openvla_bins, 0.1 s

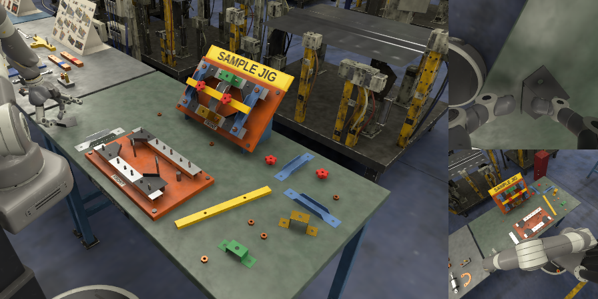R -683 -117 1454, 16 76 62, 29 -64 71, 19, tips 0 -22 158, 30 125 157, 0 21 160, -30 125 157. Base. Camera 812, 1 -80 -60

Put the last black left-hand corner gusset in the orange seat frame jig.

128 131 131 128 128 128 33 128 128 128 128 128 128 128 128 128 128 128 128 128 128 128
